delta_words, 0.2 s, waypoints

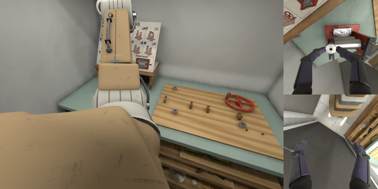R 349 180 -249, 0 100 0, -17 0 99, 126, tips 0 -74 146, 0 74 147. L -156 250 664, -1 100 1, 69 1 -73, 24, tips 0 22 146, 0 -20 146. Base. Head 80 36. Camera 478, 0 59 81, 100 0 0

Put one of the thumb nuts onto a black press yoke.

R right 0 L down 1 close 15t500493498i500510497 B500500500
